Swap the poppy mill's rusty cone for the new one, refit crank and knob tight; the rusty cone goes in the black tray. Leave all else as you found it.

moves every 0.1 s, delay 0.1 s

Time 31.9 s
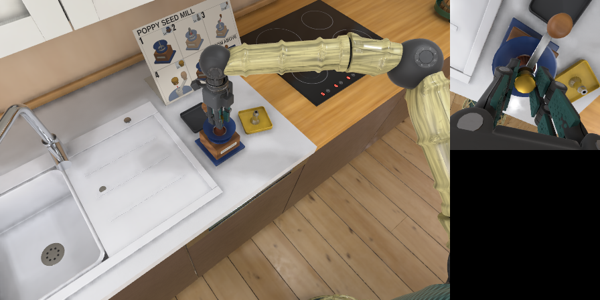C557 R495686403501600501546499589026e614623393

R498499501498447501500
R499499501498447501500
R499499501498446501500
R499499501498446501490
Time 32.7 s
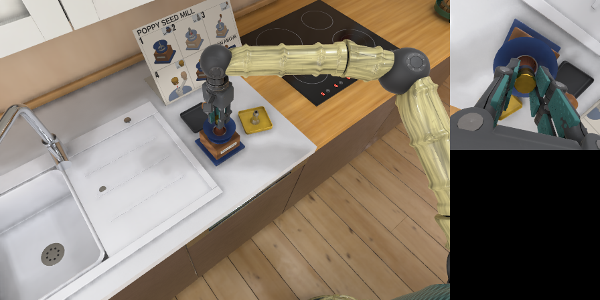C557 R495686403500600500411500546026e615633398

R498499501499447500500
R498499501499446501500
R498499501499446501500
R498499501499447501500
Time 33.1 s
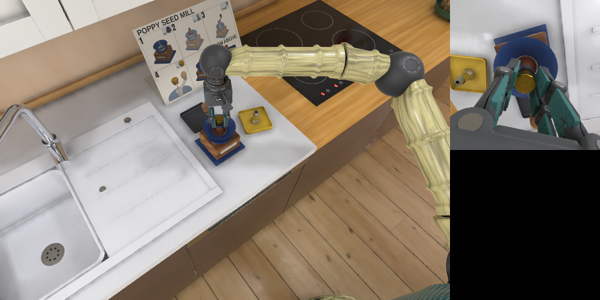C557 R495686403500600500405501469026e614637400

R498499500499447501500
R498499500499456501500
R498499500499477501500
hold
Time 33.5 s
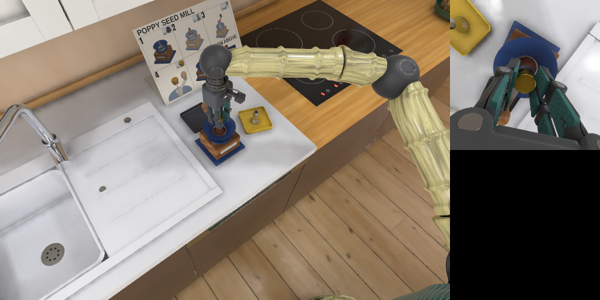C557 R495686403501600500442501419026e614640401

hold
R499499501499501501515
R499499501500506501509
R499499500500523501500e501491497
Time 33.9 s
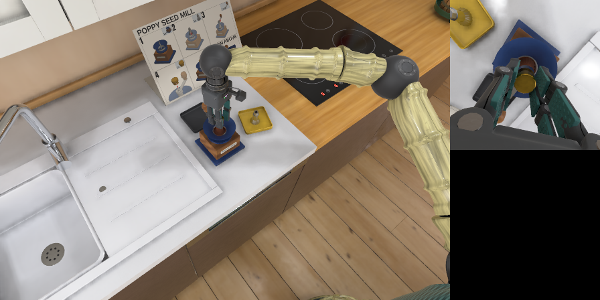C557 R494686403500600500444500417039e614640401

R500499499500542500500
R500498499500550500500
R500500499501552500500
R500500500501552500500
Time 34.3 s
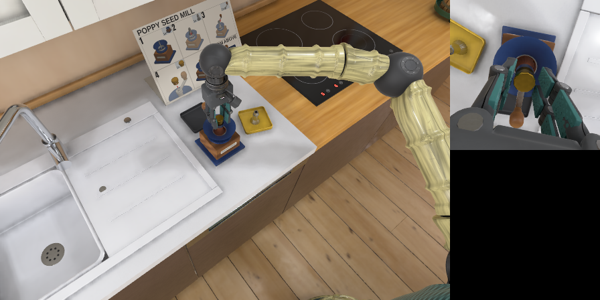C557 R494686403500600500410500456035e614636399

R500499500501552500500
R500499499501552500500
R500499500501552500500
R500500500500552500500
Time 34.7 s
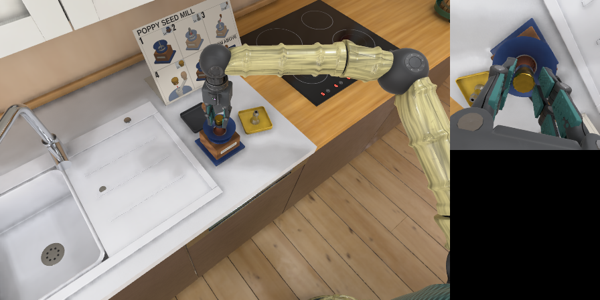C557 R494686403500600500405500533035e615631397

R500500499500552500500
R500499499501552500500
R500499499501552500500
R500499499501552500500
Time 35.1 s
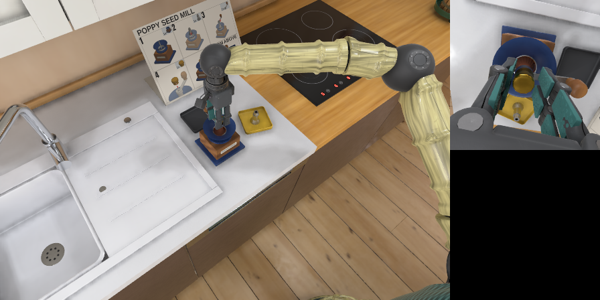C557 R494686403500600500466500594035e614625394

R500500500501552500500
R500499500501552500500
R500499499500551500500
R500499499500552500500
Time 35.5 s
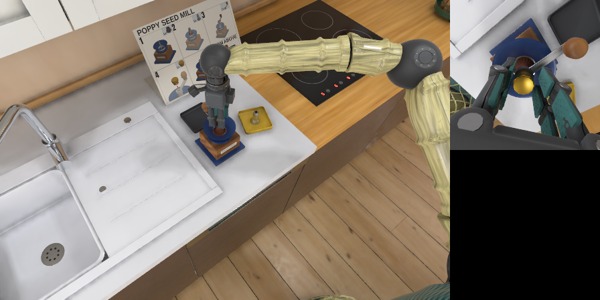C557 R494686403500600500542500591035e614619390

R500500500501553499500
R500500500501554499500
R500499499501555500500
R501499499501555500500
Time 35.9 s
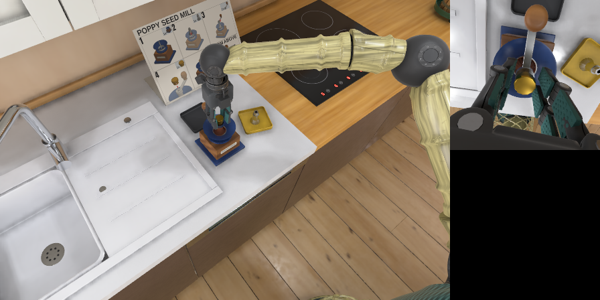C557 R494686403500600500595500532035e612612385

R500499499501554500500
R500500500501554499500e492481482
R500499500501555499500
R500499499501555500500
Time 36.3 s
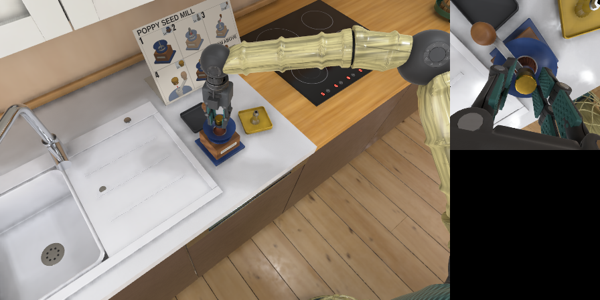C557 R494686403500600500588500452035e609604378

R500499499501554500500
R500500500500547500483
R500500500500525500500
R500499500500498500500
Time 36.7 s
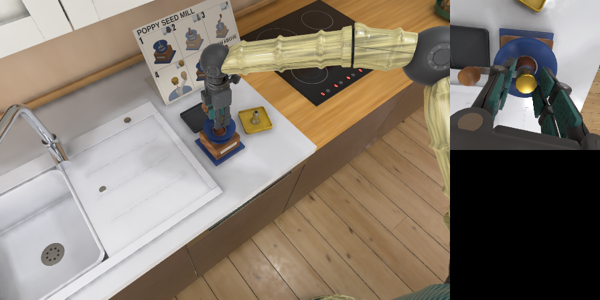C557 R494686403500600500534500406028e607599372

R499499501500471500500
R499499501500452500500
R499499501500445501500
R499499501499444501500
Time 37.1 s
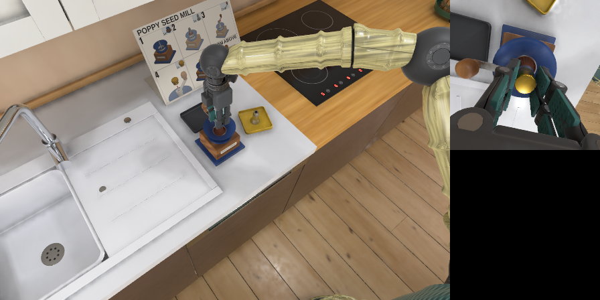C557 R494686403500600500566500425026e608602376

R499499501499444501500
R499499501499444501500
R499499501499444501500
R499499501499444501500
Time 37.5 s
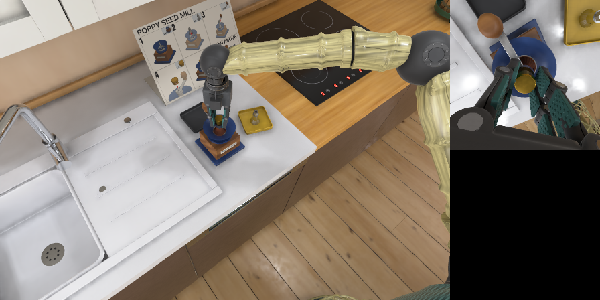C557 R494686403501600500600499507026e612612385

R499499501499444501500
R499499501499445501500
R499499501498446501500
R499499501498446501500
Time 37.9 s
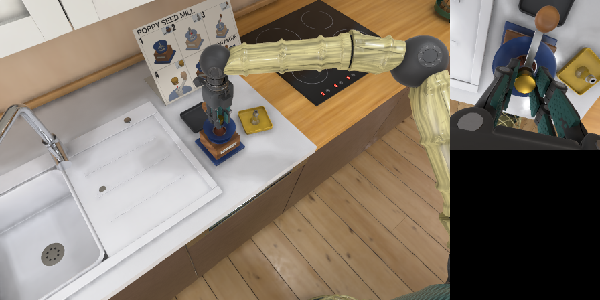C557 R495686403501600501563499578026e614619390

R499499501498446501500
R499498501499447501500
R499498501499447501500
R499498501498447501500
